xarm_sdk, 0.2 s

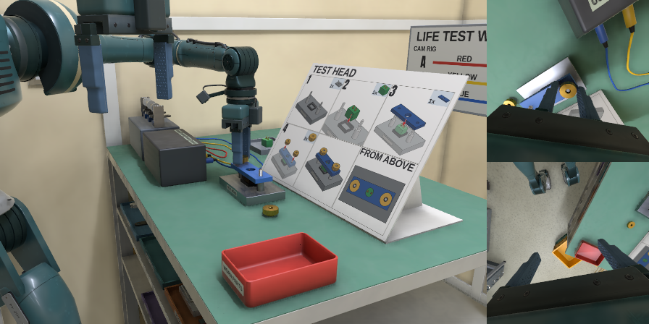R 415 42 1109, 0 0 -100, 0 100 0, 110. L 353 447 920, 0 0 -100, -12 99 0, 36. Base. Camera 776 -362 1178, -44 85 -29, 89 46 -1
right.set_servo_cartesian([414.5, 42.0, 1108.9, 180.0, 0.1, 179.9])
right.set_gripper_position(850)
left.set_servo_cartesian([352.8, 446.6, 919.9, -179.9, 0.1, -173.2])
left.set_gripper_position(280)
base.move(0.0, 0.0, 0.0)

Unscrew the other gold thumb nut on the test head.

right.set_servo_cartesian([414.6, 42.0, 1109.0, 180.0, 0.1, 179.9])
left.set_servo_cartesian([352.8, 446.7, 919.8, -179.9, 0.1, -203.1])
